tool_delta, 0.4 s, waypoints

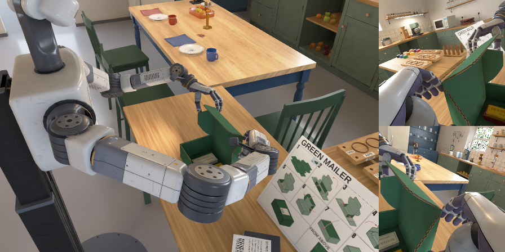R 181 723 831, -29 82 50, 39 -38 84, 60, tips 15 9 125, 21 84 126, 4 84 125, -13 85 121, -28 87 109. L 71 724 1062, 20 82 -54, -89 38 24, 60, tips 15 -10 125, 21 -84 125, 4 -84 125, -12 -85 122, -27 -87 109. Base. Camera 1700, -1 60 80, 100 2 0

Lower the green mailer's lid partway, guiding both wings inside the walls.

R520518519501499499501t500500500i499501500m500500500r500500500l501500500 L521480521500500500501t500500500i500500500m500500501r500500500 B500500500
